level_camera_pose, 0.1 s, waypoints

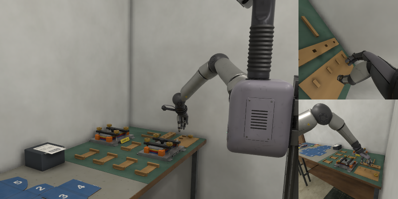R 184 380 1465, -1 100 -1, 41 1 91, 42, tips 13 12 104, 20 67 105, 5 67 105, -8 34 55. Base. Camera 1307, 0 15 99, 100 -2 0
R546595616499600499541501591042t500500500i500500500m500500500r500500500 B500500500

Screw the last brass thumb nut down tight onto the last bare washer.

R562602632500600500501500600041
